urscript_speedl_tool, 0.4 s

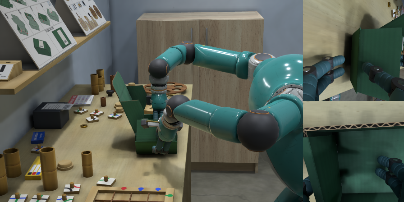R 12 615 1660, -1 100 2, -4 2 -100, 76, tips 0 -46 146, 12 49 146, -12 46 146. L 6 563 1418, -25 69 68, 3 -70 72, 30, tips 0 24 145, 12 -23 147, -12 -23 146. Base. Camera 635, -1 29 96, 100 3 0

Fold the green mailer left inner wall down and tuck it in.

speedl(in_tool([0.000, 0.000, 0.000, 0.00, 0.00, 0.00]), a=5) # right
rq_move(132) # right
set_thumb([0.000, 0.000, 0.000]) # right
set_index([0.000, 0.000, 0.000]) # right
set_middle([0.000, 0.000, 0.000]) # right
speedl(in_tool([-0.021, 0.083, 0.079, -0.27, 0.01, -0.07]), a=5) # left
rq_move(192) # left
set_thumb([0.000, 0.000, 0.000]) # left
set_index([0.000, 0.000, 0.000]) # left
set_middle([0.000, 0.000, 0.000]) # left
set_base([0.000, 0.000, 0.000])
